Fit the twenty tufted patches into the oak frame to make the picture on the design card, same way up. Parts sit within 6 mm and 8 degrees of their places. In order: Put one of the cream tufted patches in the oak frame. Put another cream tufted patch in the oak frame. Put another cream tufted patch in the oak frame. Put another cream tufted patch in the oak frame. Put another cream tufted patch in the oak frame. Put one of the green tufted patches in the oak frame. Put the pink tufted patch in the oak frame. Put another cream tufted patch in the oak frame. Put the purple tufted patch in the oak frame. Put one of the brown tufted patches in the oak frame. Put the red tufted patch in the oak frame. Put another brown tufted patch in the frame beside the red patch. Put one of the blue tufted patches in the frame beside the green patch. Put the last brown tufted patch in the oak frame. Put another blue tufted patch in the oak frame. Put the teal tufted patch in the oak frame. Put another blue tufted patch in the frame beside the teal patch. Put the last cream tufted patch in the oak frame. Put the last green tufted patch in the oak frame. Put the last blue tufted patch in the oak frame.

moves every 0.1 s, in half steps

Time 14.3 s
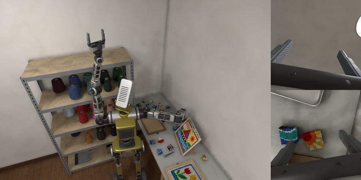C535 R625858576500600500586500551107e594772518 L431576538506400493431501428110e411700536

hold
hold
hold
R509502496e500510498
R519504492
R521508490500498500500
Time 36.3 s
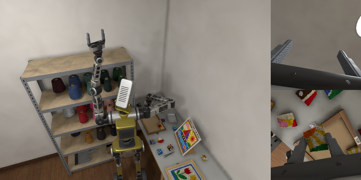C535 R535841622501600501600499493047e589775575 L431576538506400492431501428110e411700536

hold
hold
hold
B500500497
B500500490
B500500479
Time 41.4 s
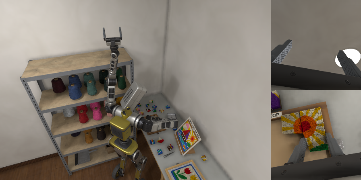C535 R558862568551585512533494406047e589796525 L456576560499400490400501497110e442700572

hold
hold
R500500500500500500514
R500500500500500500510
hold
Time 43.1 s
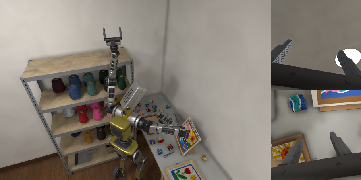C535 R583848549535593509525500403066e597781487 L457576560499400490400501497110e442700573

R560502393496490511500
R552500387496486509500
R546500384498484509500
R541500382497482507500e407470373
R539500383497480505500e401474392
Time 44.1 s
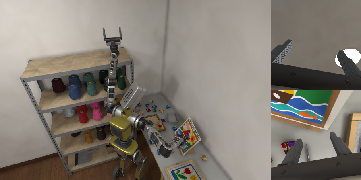C535 R607848485521597515556501417066e554764429 L456576560499400490400501497110e442700573

R561500393502484498500e465498486
R576500407501488496500e491512496
R594500426503496493500e519524505
R610500457505508493500e548528518
R620502488504518491500e571528532
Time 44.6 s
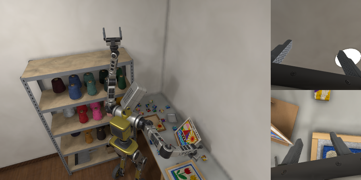C535 R633848465526595519557501418066e555768429 L457576560499400490400501497110e442701572

R621514516502526491500e586524547
R614528534501530494500e593522560
R597536543501528494500
R577538543501524496500
R548534530499518496500
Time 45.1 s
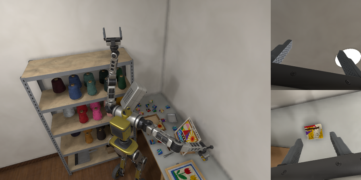C535 R659856474534593514536501407066e577773445 L457576560499400490400501497110e442701572

R526526520500510498500
R512514510500504498500
hold
R498502502
hold
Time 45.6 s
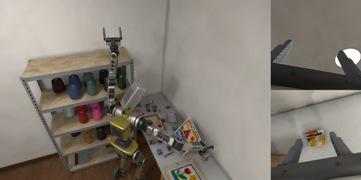C535 R661859475536593512533500405066e581774449 L456576560499400490400501497110e442701572

hold
hold
R498516500500500502496
R498530502
R498526502
R500516500
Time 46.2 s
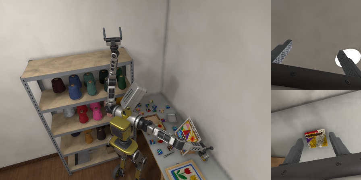C535 R661863476535593512533500406062e583775451 L457576560499400490400501497110e442701572

R500508500
hold
hold
R500500500500500500482
hold
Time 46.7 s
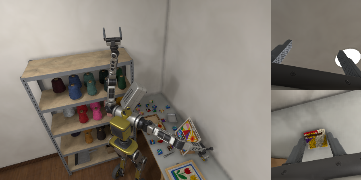C535 R661864476535593513533500406047e583775452 L457576560499400490400501497110e442701572

hold
R500500500500500500495
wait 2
R500470500
R498444498500498500500
R486440490500494500500
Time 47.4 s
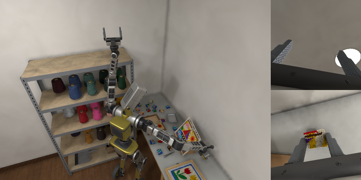C535 R660856475535593513534500406046e581774449 L457576560499400490400501497110e442701572

R468450480500490500500
R438456463498486502500e433492437
R412460451498480502500
R390474457500472502500
R379488474502466502500
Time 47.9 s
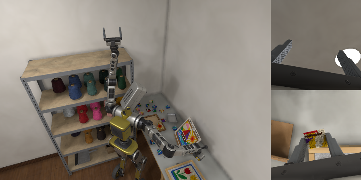C535 R638846465531593518551499414046e561770432 L456576560499400490400501497110e442701572

R377494507502460500500e406490454
R381496538502452500500e419494470
R393496571504444499500e448496483
R407498592504442499500e476498492
R420498606504442499500e504502501
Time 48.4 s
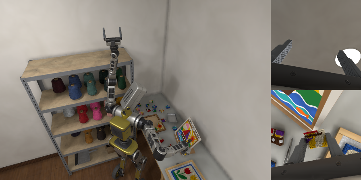C535 R609845481521592533586499448046e542768425 L457576560499400490400501497110e442700572

R430498615504442501500e528506509
R439498619504444501500e552508517
R445498620504448499500e568510524
R449500621504450501500e582514536
R454500623504452501500e592516548
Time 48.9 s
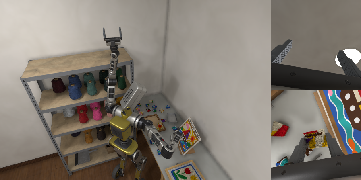C535 R594844514501591542600500497046e558770430 L456576560499400490400501497110e442700573

R458500622504456501500e597516563
R459500619502460500500e598516577
R459500619502462500500
R459500619502466500500
R459502619500472500500
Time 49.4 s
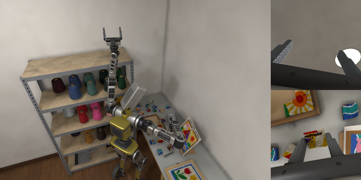C535 R582845548486590540594500533046e584774453 L457576560499400490400501497110e442700572

R459502619500476500500
R457504618500482500500
R457506618500488500500e539506631
R453508617498498498500
R451510611497508496500
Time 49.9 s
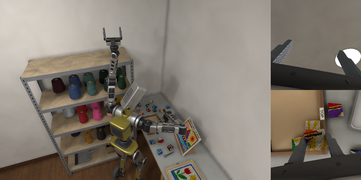C535 R570846581482591536590501543046e598777490 L457576560499400490400501497110e442700573

R452524590497514496500
R458536569495518497500
R472536544496516499500
R486528523498510500500
R493516507
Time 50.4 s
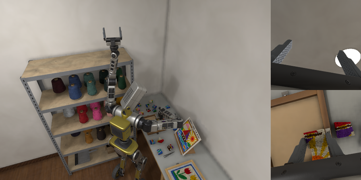C535 R561854595487593535595501532046e596782512 L457576560499400490400501497110e442700573

R498506500
hold
hold
R502512498498502498500
R502524498
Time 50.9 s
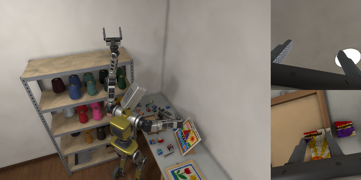C535 R561856595488593534595500532046e596782513 L457576560499400490400501497110e442700573

R500524500498500498500
R502518500
R504516497500500498500
R505516495501500496500e500500500
R504512497
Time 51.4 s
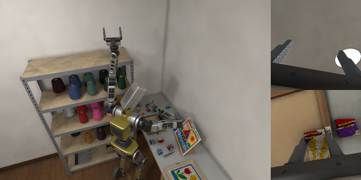C535 R562862594490594534595498532046e595784514 L457576560499400490400501497110e442700573

R502506500502500498500
hold
hold
hold
R500502500500502500514
R500502500500502500510
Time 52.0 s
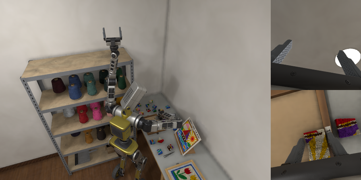C535 R562862594491593535595498531060e595784514 L456576560499400490400501497110e442700573

R500500500
hold
hold
R500500500
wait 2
R500474500498500502500
R498444500497500505500
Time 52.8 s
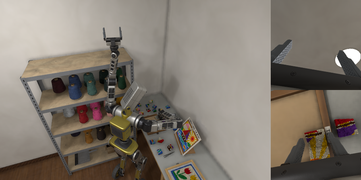C535 R562858594490593534595499531056e596784514 L457576560499400490400501497110e442700573

R500414500
R500404498
R500436498
R498478500
hold
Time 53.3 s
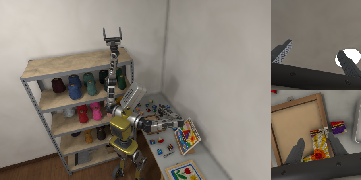C535 R562842594489594533595500531056e597776511 L457576560499400490400501497110e442700573

hold
B500500501
B500500511
B500500527
R498500502500498500500 B500500544
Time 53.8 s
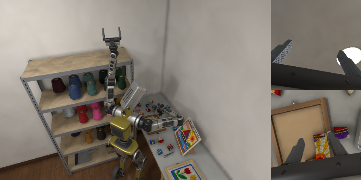C535 R557842599487594533593500537056e597776516 L454576559500400490400501492110e439700572

R498500502 B500500556
L498500500 B500500560
B500500556
B500500545
B500500529
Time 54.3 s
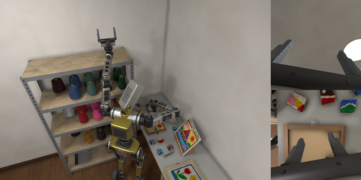C535 R539842615481594529584500555056e594776542 L446576555502400491404501472110e429700564

B500500511
R504500499
hold
hold
hold
